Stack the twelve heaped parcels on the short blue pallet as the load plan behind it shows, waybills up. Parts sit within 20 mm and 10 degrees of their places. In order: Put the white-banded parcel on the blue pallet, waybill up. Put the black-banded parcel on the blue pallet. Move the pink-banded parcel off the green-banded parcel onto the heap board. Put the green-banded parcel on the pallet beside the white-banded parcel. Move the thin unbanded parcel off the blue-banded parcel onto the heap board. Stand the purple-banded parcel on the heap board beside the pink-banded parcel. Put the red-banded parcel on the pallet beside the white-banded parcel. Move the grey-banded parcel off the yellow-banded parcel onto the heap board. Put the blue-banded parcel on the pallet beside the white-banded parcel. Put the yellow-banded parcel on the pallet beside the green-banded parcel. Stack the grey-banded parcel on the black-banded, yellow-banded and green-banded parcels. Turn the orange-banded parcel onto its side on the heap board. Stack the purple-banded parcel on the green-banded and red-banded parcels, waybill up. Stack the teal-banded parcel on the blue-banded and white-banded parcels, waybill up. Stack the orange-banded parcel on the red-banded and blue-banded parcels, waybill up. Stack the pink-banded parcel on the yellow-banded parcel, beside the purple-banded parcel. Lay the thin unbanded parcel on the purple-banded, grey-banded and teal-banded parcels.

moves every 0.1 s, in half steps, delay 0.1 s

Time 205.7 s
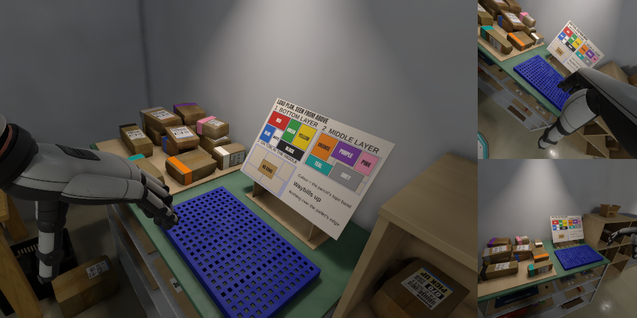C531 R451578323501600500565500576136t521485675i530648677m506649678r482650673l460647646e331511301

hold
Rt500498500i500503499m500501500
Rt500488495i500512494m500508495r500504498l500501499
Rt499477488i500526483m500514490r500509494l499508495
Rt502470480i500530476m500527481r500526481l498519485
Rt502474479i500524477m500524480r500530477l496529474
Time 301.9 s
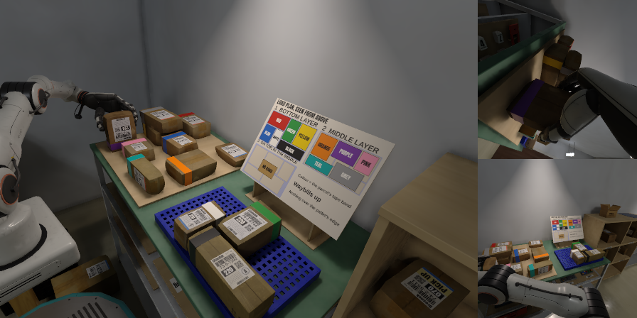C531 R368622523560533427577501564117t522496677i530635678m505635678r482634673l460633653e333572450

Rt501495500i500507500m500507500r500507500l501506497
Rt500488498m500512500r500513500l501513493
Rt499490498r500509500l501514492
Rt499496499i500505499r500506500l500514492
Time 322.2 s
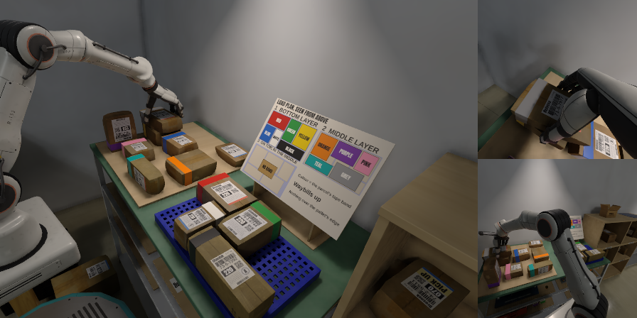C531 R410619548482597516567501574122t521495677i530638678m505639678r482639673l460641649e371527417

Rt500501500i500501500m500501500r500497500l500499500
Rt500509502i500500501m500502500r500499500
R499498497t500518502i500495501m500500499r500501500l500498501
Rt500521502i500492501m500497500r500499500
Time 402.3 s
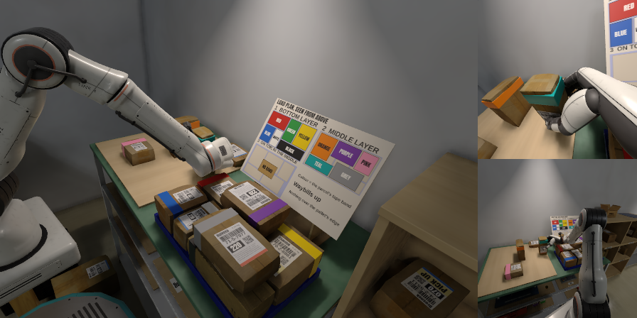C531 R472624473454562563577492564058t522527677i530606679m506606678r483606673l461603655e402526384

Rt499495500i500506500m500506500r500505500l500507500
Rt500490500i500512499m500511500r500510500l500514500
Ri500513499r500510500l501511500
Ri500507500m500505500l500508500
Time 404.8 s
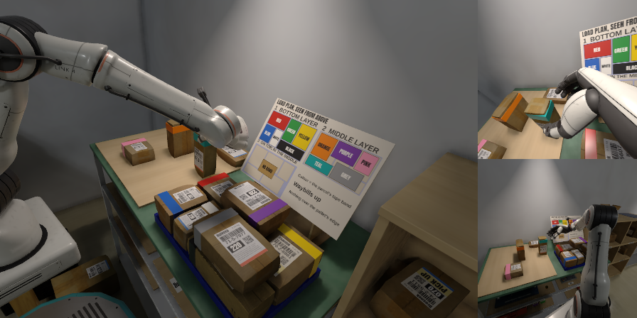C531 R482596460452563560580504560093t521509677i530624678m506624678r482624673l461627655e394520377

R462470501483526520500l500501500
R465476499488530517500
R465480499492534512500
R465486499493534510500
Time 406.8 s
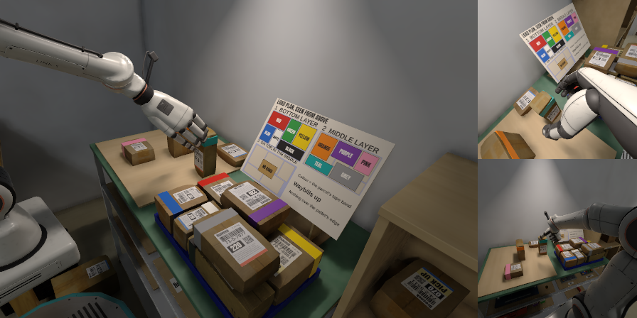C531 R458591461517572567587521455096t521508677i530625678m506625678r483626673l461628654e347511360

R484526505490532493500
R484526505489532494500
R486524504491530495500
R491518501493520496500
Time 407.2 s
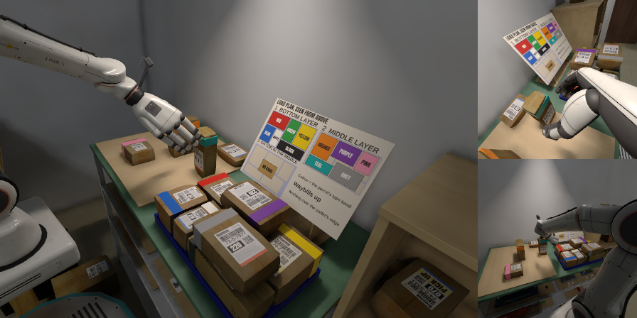C531 R456596462536575556575513435096t521508677i530625678m506625678r483626673l461628654e352511364

R496508501496508499500
R499502497
hold
hold
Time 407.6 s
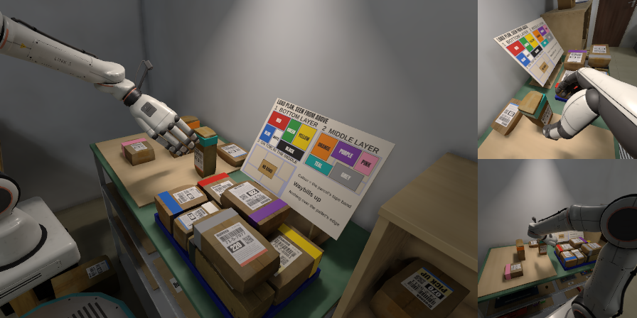C531 R455599462542576550569509428096t521508677i530625678m506625678r483626673l461628654e355511368

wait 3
R501500498
hold
hold
R501500498
hold
R502502501
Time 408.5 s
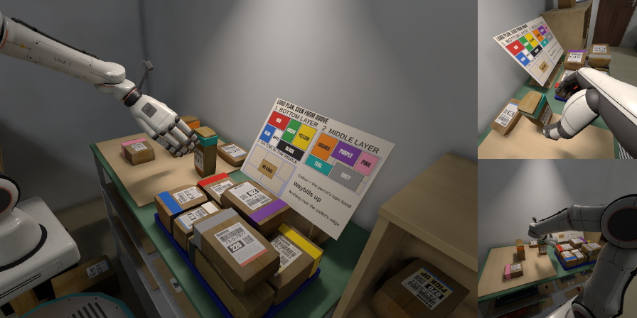C531 R455599462542576550569509428096t521508677i530625678m506625678r483626673l461628654e355511368

R512518508
R526540519
R539560529
R549574538
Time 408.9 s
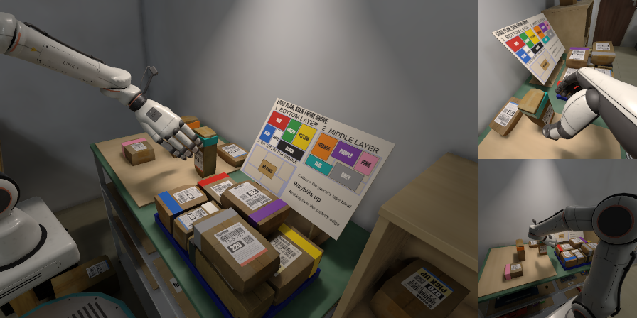C531 R459605465542576550569509428096t521508677i530625678m506625678r483626673l461628654e358511373

R551574539
R547570536
R534552525
R520532515
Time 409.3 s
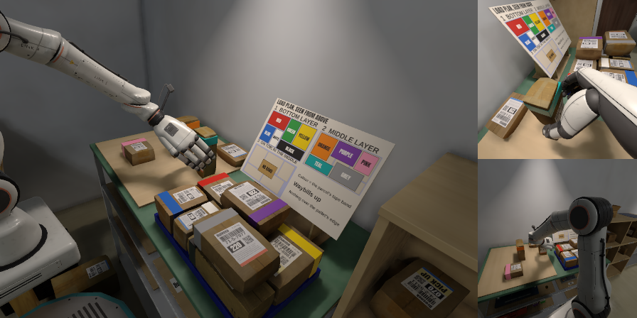C531 R469621473541576549569509428096t521508677i530625678m506625678r483626673l461628654e369514389

R510512507
hold
hold
Rt500502500i500497500m500498500r500498500l500496501
Rt500507500i500492500m500492500r500492500l500490501
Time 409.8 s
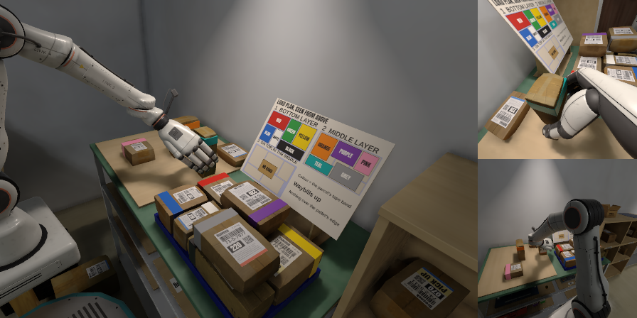C531 R471624475542576550569509428096t521508677i530625678m506625678r483626673l461628654e372516394

Rt500511500i500487500m500488500r500488500l500487500
Rt500511500i500488500m500488500r500488500l500490500
Rt500510500i500490500m500489500r500490500l500497500
Rt500500499i500499500m500499500r500495500l500497500
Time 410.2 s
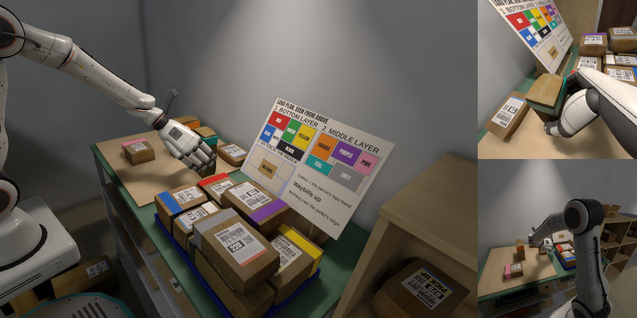C531 R471624475542576550569509428075t521517677i530614678m506614678r483614673l461614655e372516394

Rt501510499i500496500m500500499r500499500
Rt501520498i499493499m500498499r500498500
Rt501523498i499490499m500496499
R499486497m500495499r500497499
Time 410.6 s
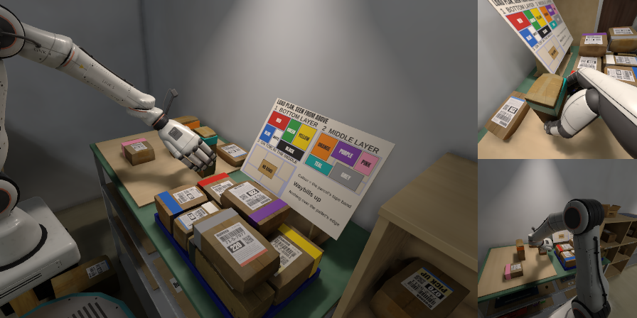C531 R471624475542576550569509428073t522518676i530612678m506613678r482612673l461611655e372516394

R499470497t500523497i500485498m500491499l500497500
R501460498
R501460498
R500472500
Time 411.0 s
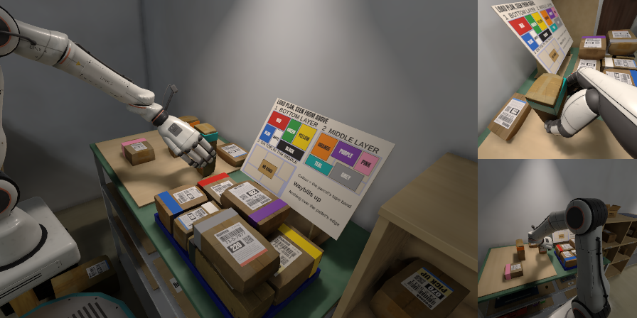C531 R471619475542576550569509428070t522520677i530611678m506612678r482611673l461609655e370515392

hold
R499498497
hold
hold
hold
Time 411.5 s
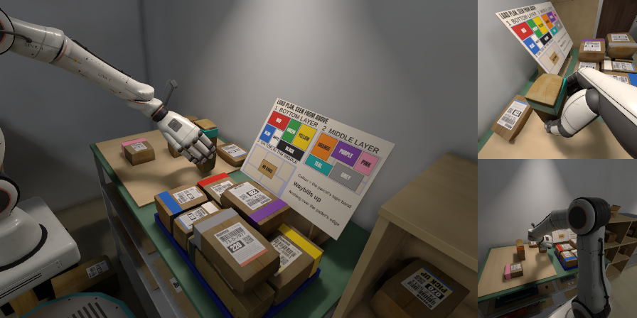C531 R471616475542576550569509428070t521520677i530611678m506612678r482611672l461609655e369515390

R500486485496492505500
R500472473490484512500
R502460461486478517500
R502456454484476518500
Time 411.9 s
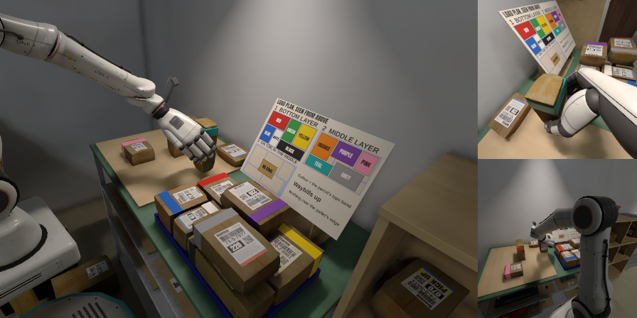C531 R471613471534581549574510433070t521520677i530611678m506612678r482611672l461609655e368513387

R502454453479474519500
R502454453478472518500
R502454454478472516500
R502456454477472514500
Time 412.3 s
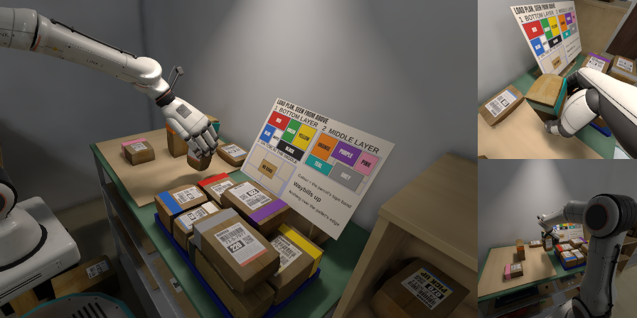C531 R470604461513591540584511447070t521520677i530611678m506612678r482611672l461609655e364512378

R501456456477472514500
R501458456475472513500
R501464456476472511500
R499476458476472509500
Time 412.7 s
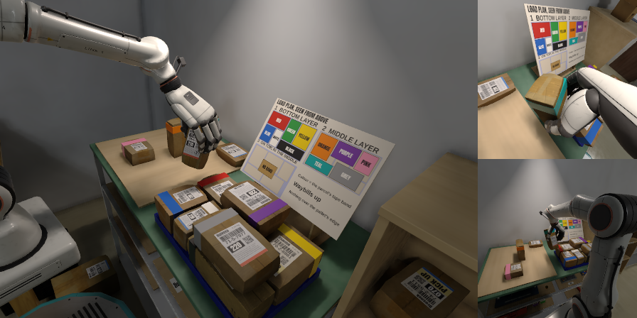C531 R470595451497597524592512464070t521520677i530611678m506612678r482611672l461609655e363511375

R499488458474472509500
R497496457473472506500
R497500457473472506500
R497500457474472504500t499523497
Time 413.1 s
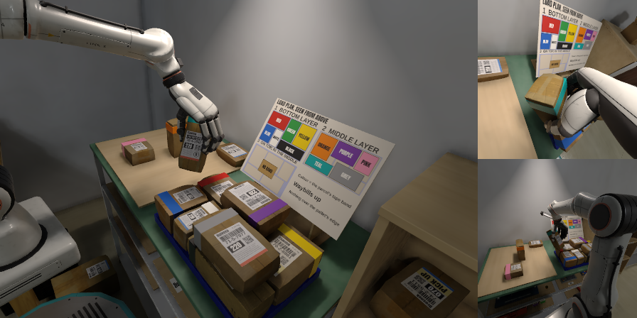C531 R469594440488599503597512481070t521520677i530611678m506612678r482611672l461609655e363511375

R496502459472472502500
R495502456472474502500
R494502458473474500500
R494500458473474498500
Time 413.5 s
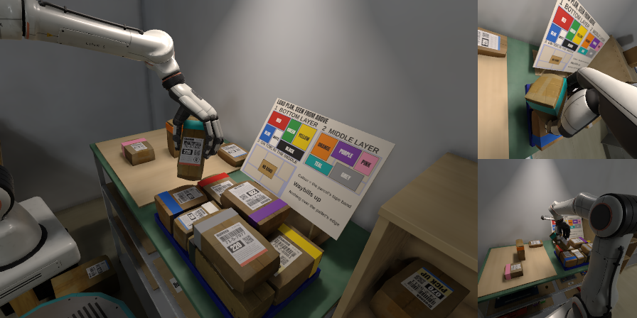C531 R468594430488597481599512499070t521519677i530611678m506612678r482611672l461609655e363511375

R492502458473472498500
R492502458474472496500
R493504456472472495500
R491504455473474493500
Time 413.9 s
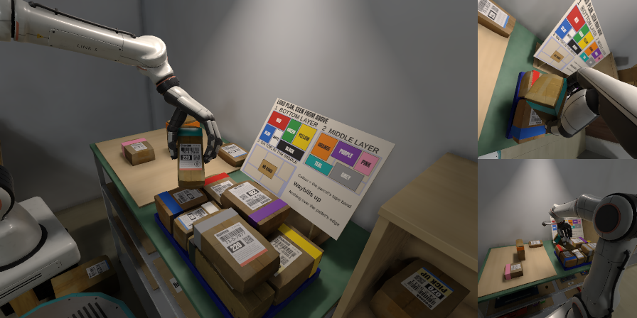C531 R468595420497591460598511517070t521519677i530611678m506612678r482611672l461609655e360511372

R491504455473474492500
R490504457476474490500
R491504455476472490500
R489504455476472490500
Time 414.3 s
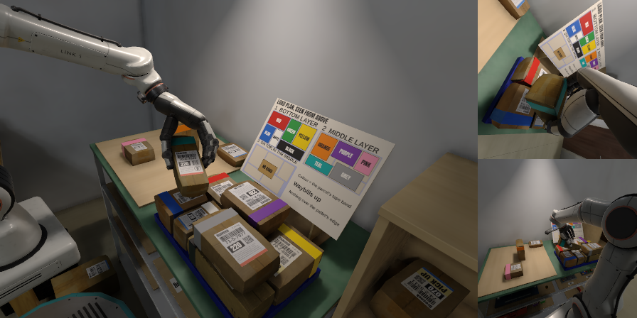C531 R467596409513581443593509535070t521519677i530611678m506612678r482611672l461609655e354511367

R489504455476474488500
R489506455477474486500
R492506460481478488500
R493504468487484489500
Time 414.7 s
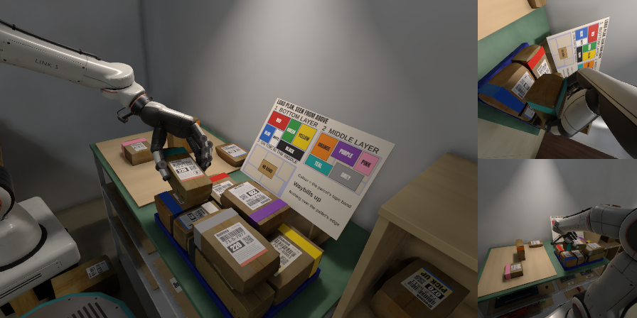C531 R466596399533568435585509552070t521519677i530611678m506612678r482611672l461609655e345512360

R495502482494490494500
hold
R500498500499502502500
R501498503499502502500
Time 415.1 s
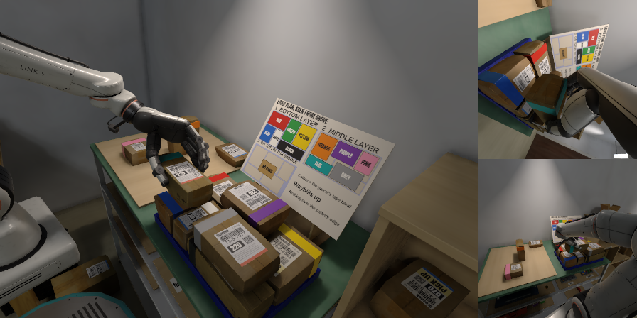C531 R465596396540564434582507556070t521519677i530611678m506612678r482611672l461609655e340513356

hold
hold
R500524500502496501500
R503550499504492501500
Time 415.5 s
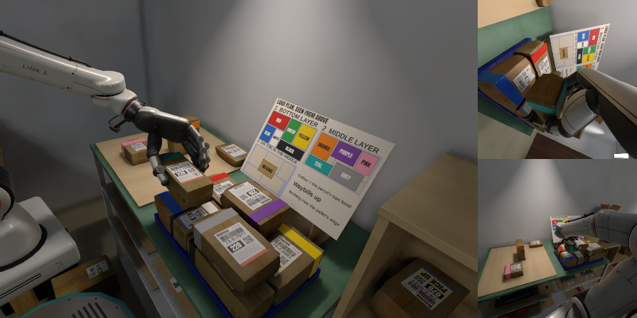C531 R466597396539564434582508556070t521519677i530611678m506612678r482611672l461609655e341513356

R504574495503494503500
R504582493
R504570495
R501546498t500517498i500490499m500494499r500498500
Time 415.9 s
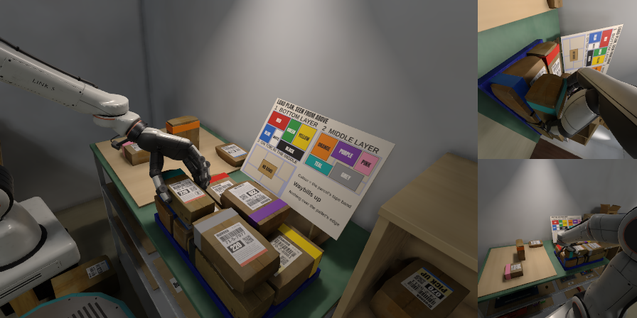C531 R467613395540566436580509559070t521519677i530611678m506612678r482611672l461609655e345512360

R498518499t500506500i500497500m500498500r500499500
R498504499t500499500i500501500m500501500r500501500l500501500
Rt500499500i500501500m500502500r500502500l500502500
Rt500499500i500502500m500502500r500503500l500503500
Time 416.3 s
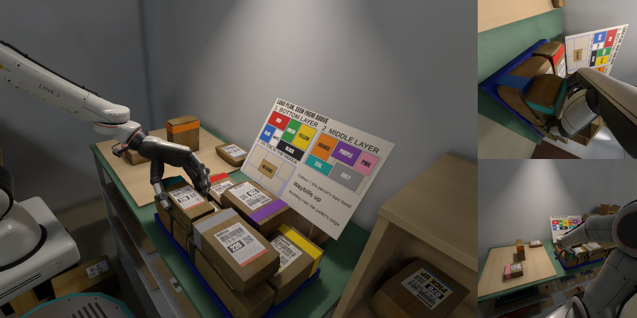C531 R467617395540566436580508559074t521517677i530613678m505613678r482612672l461609655e348511363

Rt500499500i500502500m500502500r500503500l500503500
Rt500496500i500506500m500505500r500506500l500507500
Rt500492500i500508500m500508500r500508500l501510501
Rt500495500r500507500
Rl500504500
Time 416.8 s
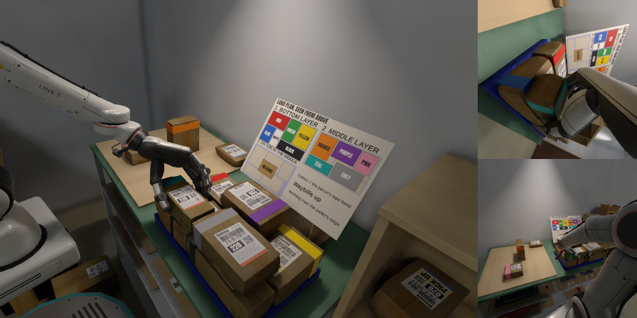C531 R467617395540566436580508559085t521513677i530619678m505618678r482619673l461618656e348511363

Rl499504499
Rt501501500
hold
Rt500501500
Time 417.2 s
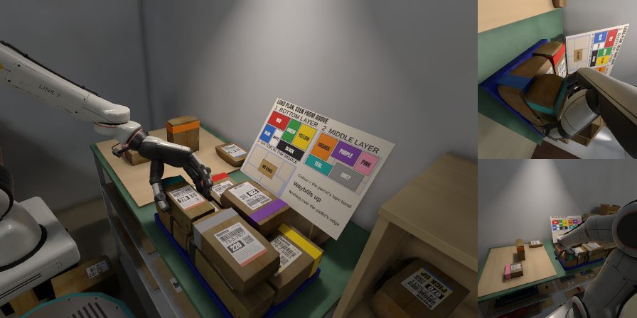C531 R467617395540566436580508559090t521510677i530622678m505622678r482622672l461625655e348511363

hold
R500496500
R500472500
R499446502501500498500
R496432513
R490436531499500497500
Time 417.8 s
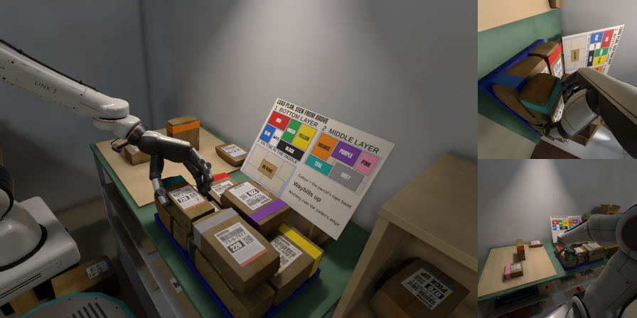C531 R467611396541566436580508559089t521511677i530622678m505622678r482623672l461625655e344512360

R482458564494498494500
R476482591492498493500t500497500i500503500m500503500r500503500l501500500
R471494604490498493500t500491500i500509500m500509500r500509500l501505499
R472496609490498491500t500486500i500514500m500514500r500514500l500509497
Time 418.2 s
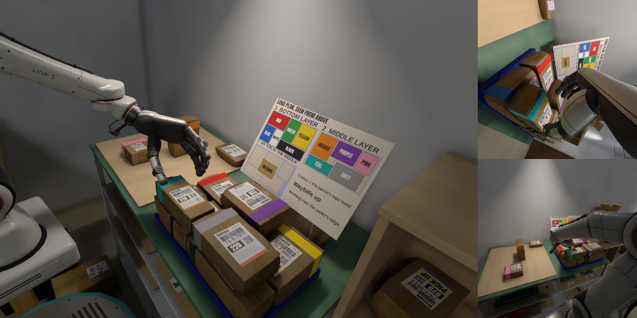C531 R463601408544562435580506560090t521511677i530623678m505623678r482623673l461625655e347512359

R471498606492498491500t500483500i500512500m500516500r500515500l499514494
R471498604492498491500t501485499i500512500m500517499r500512500l499515493
R471498606492498491500t501484496i500517496m500517497r500517498l500512494
R471498604492498493500t500485494i500517494m500515495r500517496l500513493
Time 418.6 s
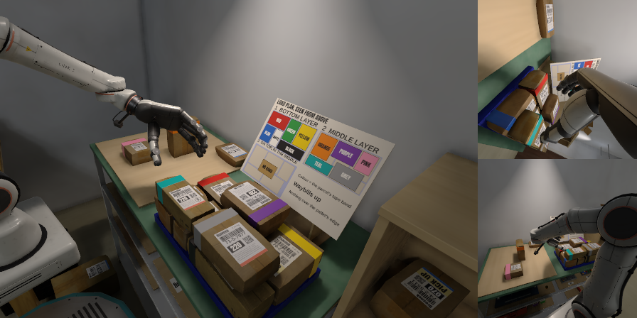C531 R457600431549555432579504561128t521491677i530639678m505642678r482641673l461640649e357511372

R472496602492496493500t500489495l499510494
R470496602492496491500
R469496604492496491500
R471498604490498491500
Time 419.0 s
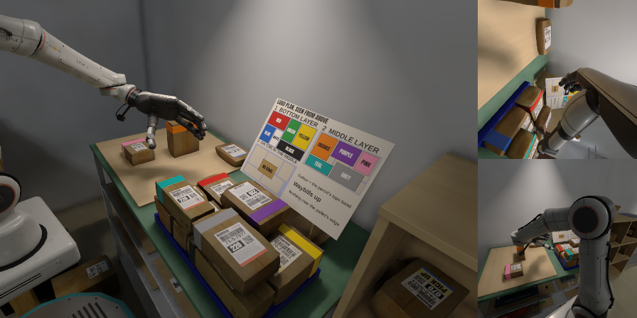C531 R450599454554547430578503562136t521477671i530656673m505656673r482657669l460654642e363514390

R471496604492498491500
R471496604492496491500
R472494600492496491500
R472496602492496491500
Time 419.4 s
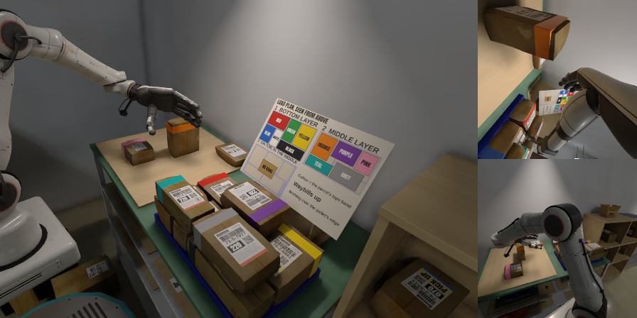C531 R444598477557539428578502563136t522476671i530656672m505657673r482657669l460654641e364521410

R472496602492496491500
R471496600492496491500
R471498600492496491500
R473500598492496491500
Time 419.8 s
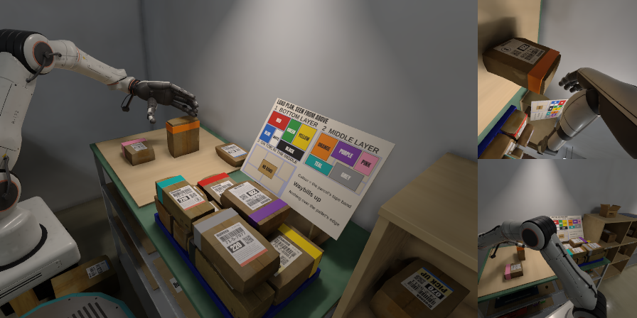C531 R438597500561531427577501564136t522476671i530656672m505657673r482658669l460654641e362535429

R474502595492494491500
R477506585492494491500
R480524576494496494500
R484550564494496494500
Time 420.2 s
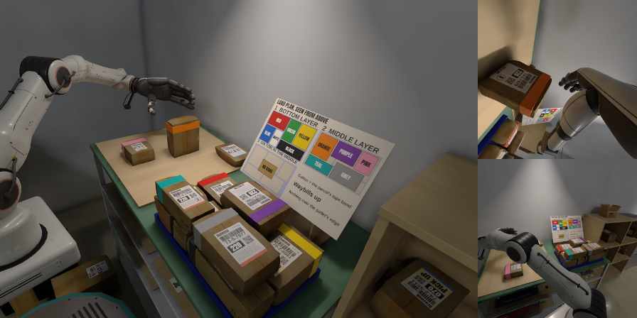C531 R432597521564523427575500566136t522476671i530656672m505657673r482658669l460654641e360554444

R489572547495496494500
R493590529497498495500
R497594516
R499584508
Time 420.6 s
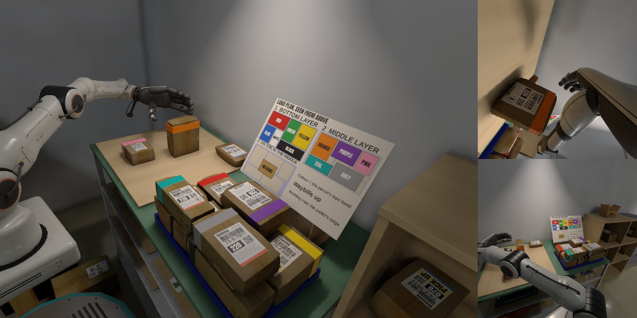C531 R429612532565518427575500567136t522476671i530656672m505657673r482658669l460654641e359577454

R499554504
R500524500500498500500
R501504498
hold
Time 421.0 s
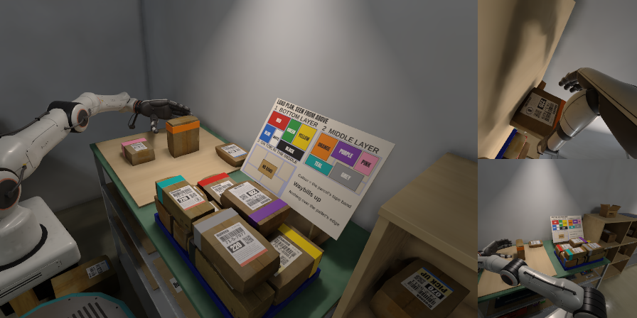C531 R428625534566517427574500567136t522476671i530656672m505657673r482658669l460654641e358588456

hold
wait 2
R501496496
hold
R501496496
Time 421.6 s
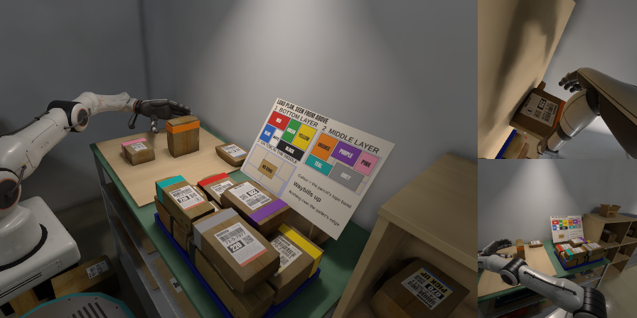C531 R428625534566517427574500567136t522476671i530656672m505657673r482658669l460654641e358588456

hold
hold
R513500479
R527504462
R539506449
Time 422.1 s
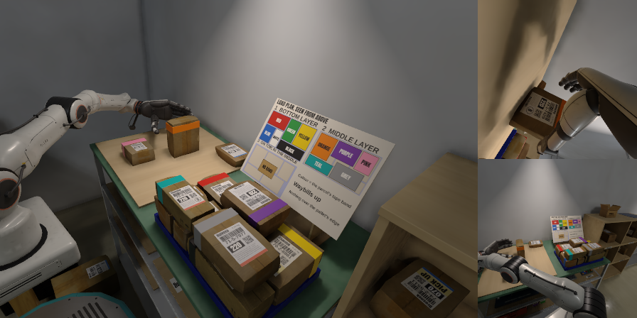C531 R430625532566517427574500567136t522476671i530656672m505657673r482658669l460654641e359584456

R539510449
R532506458
R519502474
R508500488
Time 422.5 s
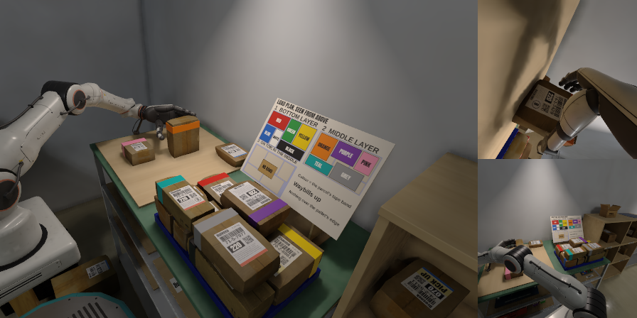C531 R438627523566517427574500567136t522476671i530656672m505657673r482658669l460654641e362570452

hold
R501498496
Rt500503502i500498502m500498502r500496502l500492505
Rt500508505i500492505m500493505r500490504l500488507
Rt500512505i500488505m500489504r500487503l501487507
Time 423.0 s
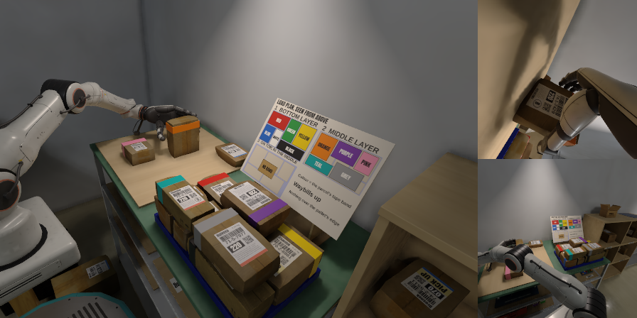C531 R438627522566517427574500567136t522477671i530656673m505656674r482657669l460652642e363569451

Rt500513504i500486504m500487503r500488502l501493504
Rt500512502i500498501m500488501r500490500l500506496
Rt500499500i500497501m501500500r500495500l500507496
Rt500506502i500491502m501500500r500498501l500499501
